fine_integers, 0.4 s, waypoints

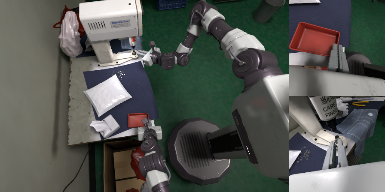R 428 -591 63, 64 -66 -39, -72 -70 0, 8. L 431 -171 22, -7 -70 -71, -100 10 0, 1. Camera 478 28 868, -5 -38 -92, -99 15 -1
42826,-59146,6297,21326,-8998,14124,772,43082,-17070,2228,16587,-18312,6875,149

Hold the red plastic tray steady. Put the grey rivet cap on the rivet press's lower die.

44496,-60846,6312,21326,-8999,14123,830,43084,-17057,2234,16588,-18311,6898,0
